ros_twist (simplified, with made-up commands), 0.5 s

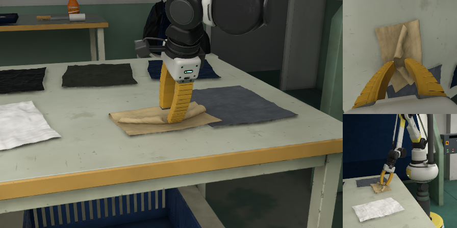R 461 334 877, 38 3 -92, 92 8 39, 28. Camera -357 584 1179, 90 -28 -34, -29 -96 0

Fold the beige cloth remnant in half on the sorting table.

twist: {linear: {x: 0.039, y: 0.000, z: 0.076}, angular: {x: -0.04, y: 0.47, z: 0.00}}
gripper: {position: 0.074}
